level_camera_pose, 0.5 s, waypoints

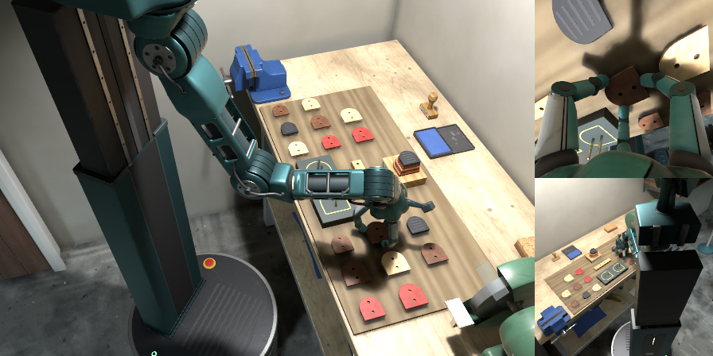R 263 990 698, 0 100 0, -69 0 -72, 54, tips 0 -34 152, 31 18 152, -32 18 152. Base. Camera 1870, -1 75 66, 100 1 0
R566748425500600500431500428054t500500500i500500500m500500500 B500500500

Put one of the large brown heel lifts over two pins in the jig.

R562730431500600500431500428040t500526489i468481483m534480482 B501500499
